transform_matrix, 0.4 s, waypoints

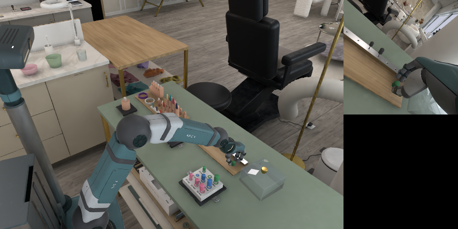R 668 125 34, 4 1 -100, 98 17 4, 23, tips 15 28 125, 24 65 125, 7 65 125. Camera 160 -538 870, 26 76 -59, 94 -33 -1
matrix: -0.175 0.984 0.037 0.668 0.985 0.174 0.008 0.125 0.002 0.038 -0.999 0.034; gripper: 0.023; thumb: 0.015 0.028 0.125; index: 0.024 0.065 0.125; middle: 0.007 0.065 0.125

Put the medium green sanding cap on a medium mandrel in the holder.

matrix: -0.172 0.984 0.042 0.667 0.985 0.172 0.006 0.124 -0.002 0.043 -0.999 0.029; gripper: 0.015; thumb: 0.015 0.035 0.125; index: 0.024 0.060 0.125; middle: 0.006 0.060 0.125
